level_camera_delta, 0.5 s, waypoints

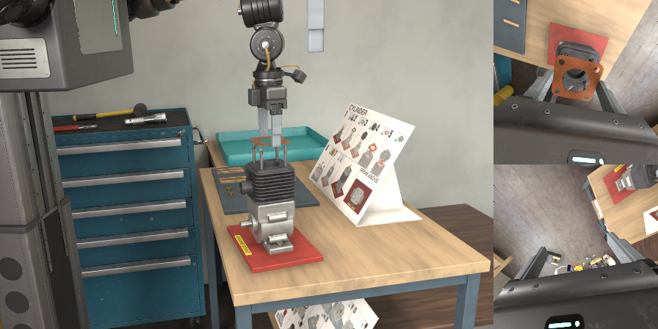R 98 21 679, 0 100 0, 12 0 99, 110. L 44 241 1018, 0 100 1, 28 1 -96, 80. Base. Camera 518, -1 29 96, 100 4 0

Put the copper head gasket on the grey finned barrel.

R500500500 L500517501499500499498 B500500500
